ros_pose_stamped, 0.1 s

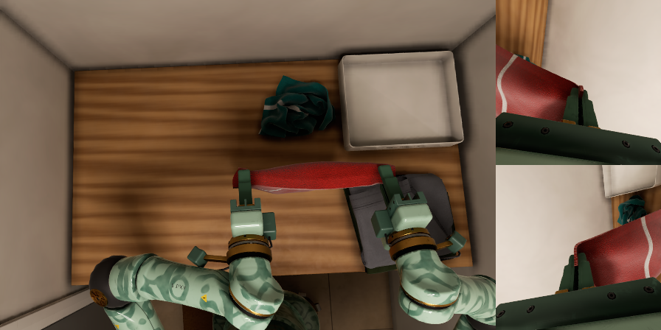R 605 -90 1331, 86 23 -46, -46 -9 -88, 3. L 560 155 1340, 87 18 -47, 45 10 89, 3. Base. Camera 490 137 2025, 14 2 -99, 15 -99 0
right_pose: {position: {x: 0.6050, y: -0.0901, z: 1.3309}, orientation: {x: -0.670, y: 0.533, z: -0.307, w: 0.416}}
right_gripper: {position: 0.0032}
left_pose: {position: {x: 0.5597, y: 0.1545, z: 1.3397}, orientation: {x: 0.536, y: 0.667, z: 0.401, w: 0.327}}
left_gripper: {position: 0.0032}
base: {forward: 0.0000, left: 0.0000, turn_left: 0.000}

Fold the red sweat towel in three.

right_pose: {position: {x: 0.6056, y: -0.0905, z: 1.3311}, orientation: {x: -0.672, y: 0.532, z: -0.305, w: 0.415}}
right_gripper: {position: 0.0000}
left_pose: {position: {x: 0.5594, y: 0.1546, z: 1.3395}, orientation: {x: 0.537, y: 0.668, z: 0.399, w: 0.327}}
left_gripper: {position: 0.0002}
base: {forward: 0.0000, left: 0.0002, turn_left: 0.000}
